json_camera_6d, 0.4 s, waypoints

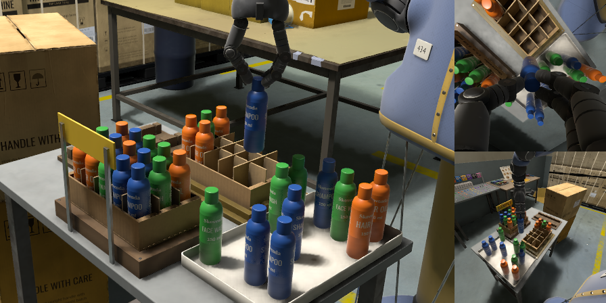R 61 -156 1262, -2 92 40, 100 5 -6, 15, tips 0 -19 176, 15 17 178, -15 19 178. Base. Camera 706, 3 -91 -40
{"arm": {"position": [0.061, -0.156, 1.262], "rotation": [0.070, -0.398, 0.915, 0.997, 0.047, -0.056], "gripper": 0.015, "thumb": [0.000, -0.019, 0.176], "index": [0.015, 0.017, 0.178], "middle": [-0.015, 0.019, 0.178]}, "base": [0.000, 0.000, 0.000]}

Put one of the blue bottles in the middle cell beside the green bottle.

{"arm": {"position": [0.006, -0.215, 1.393], "rotation": [-0.031, -0.408, 0.912, 0.999, 0.003, 0.035], "gripper": 0.000, "thumb": [0.000, -0.010, 0.172], "index": [0.015, 0.011, 0.176], "middle": [-0.015, 0.012, 0.176]}, "base": [0.000, 0.000, 0.000]}
